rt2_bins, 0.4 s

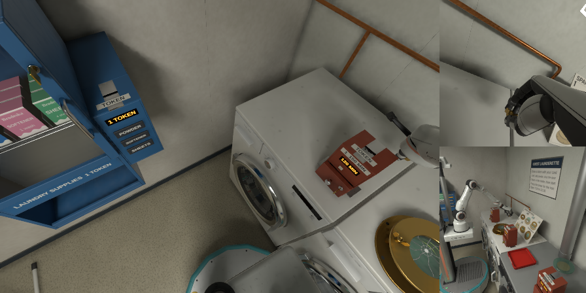R 709 234 937, 21 7 -97, 96 -19 20, 8, tips 21 52 177, 34 80 178, 8 82 177, -14 61 79, -31 59 72. Base. Head 63 59. Camera -27 218 1570, 23 46 -86, 89 -45 0

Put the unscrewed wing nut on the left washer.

0 141 163 117 117 149 167 255 128 128 128 128 128 128 128 128 128 128 128 128 128 128 128 128 128 128 128 128
